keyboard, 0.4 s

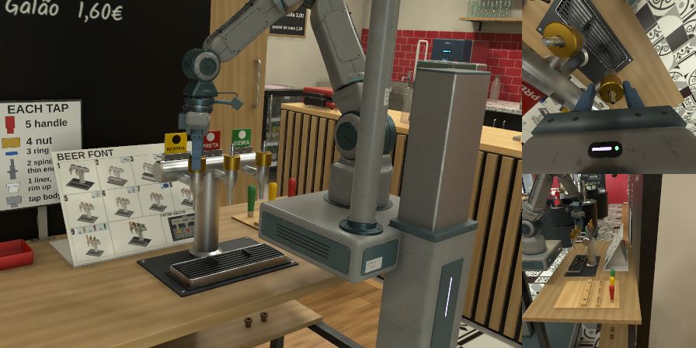R -133 289 1240, -1 100 0, 4 0 -100, 51. Base. Camera 581, 1 24 97, 100 -6 0

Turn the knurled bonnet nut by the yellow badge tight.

> s1 e19 x22 B 0 0 0.1
